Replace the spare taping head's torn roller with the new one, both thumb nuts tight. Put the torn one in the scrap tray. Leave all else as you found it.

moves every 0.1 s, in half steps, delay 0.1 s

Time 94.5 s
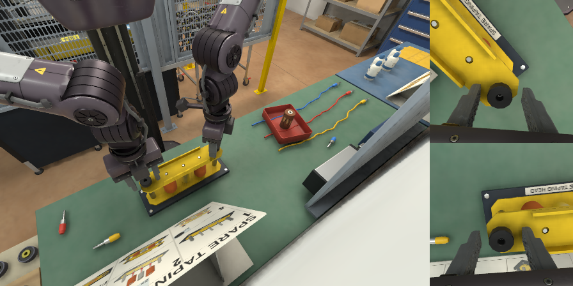C551 R458620309500600500585500553050e389526301 L503620339500600500522500597050e530501389

R465428512489484491500e452442488 L501428538485482494500e531464558
R439424520481472484500e411450489 L505424566476472490500e556480601
R419434526473464479500e384466499 L506432585468464491500e567514630
R419448526472464481500 L508448584467462492500e553524629
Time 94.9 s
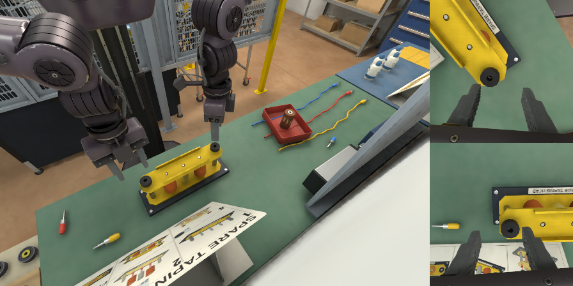C551 R449604312510599490575499566050e370515299 L504604348505599487507513599050e541496410

R439462520478472487500 L508464565473470495500
R464478509486482492500 L505478538483482497500
R486494501495492497500
L502500501500498500500
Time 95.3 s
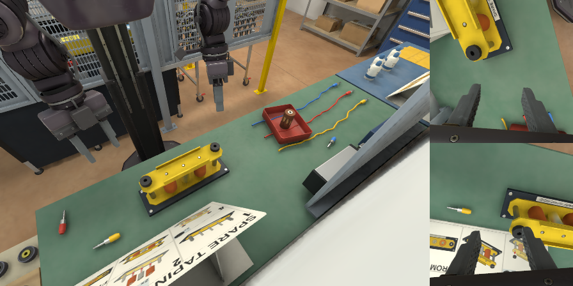C551 R437597316521595478563504578050e357513302 L505597360512595472490530595050e546498424

R500500500
hold
hold
R497498505
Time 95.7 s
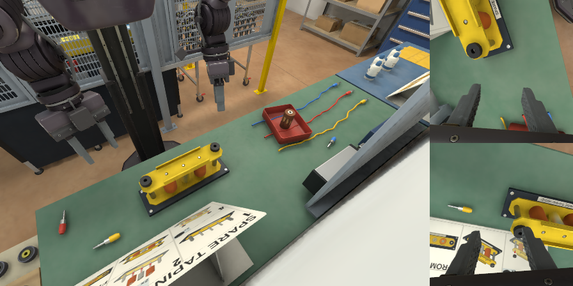C551 R437597315522595478562504578050e357513302 L505597360512595472489529595050e546498425

L498498503
R497500501
hold
hold
